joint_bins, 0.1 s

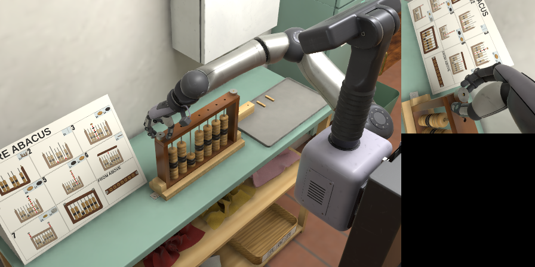R joints 118 8 75 90 -92 -57 57, 490 166 226, -1 -1 -100, 86 51 -1, 29, tips 13 19 105, 20 60 105, 5 60 105, -9 34 55. Torso joints 720. Base. Camera -277 762 1086, 54 -52 -66, -70 -71 0

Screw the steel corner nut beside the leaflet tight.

116 130 139 116 150 126 68 89 128 128 128 128 128 128 128 128 128 128 128 128 128 128 128 128
